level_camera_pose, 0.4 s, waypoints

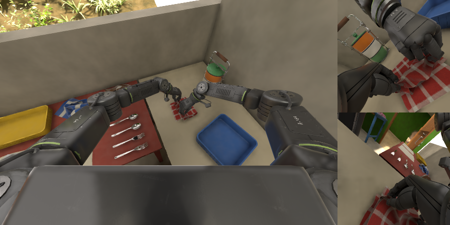R 99 620 354, -1 100 -1, -94 -1 -33, 0, tips 15 33 105, 21 46 106, 8 47 106, -8 36 47, -18 35 42. L 49 619 454, 1 100 0, -93 1 -37, 0, tips 16 -37 105, 22 -48 106, 6 -45 105, -9 -36 47, -18 -35 43. Base. Head 0 60. Camera 1472, 0 87 50, 100 0 0
R525655339499600499406499467000t500500500i500500500m500500500r500500500l500500500 L512655363501600500407501463000t500500500i500500500m500500500r500500500l500500500 B500500500 E500500

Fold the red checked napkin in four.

R522661337499600500406499467000t500524489i496488494m497488494 L510661362501600500407500463000t500477489i495514494m498511494 E501500
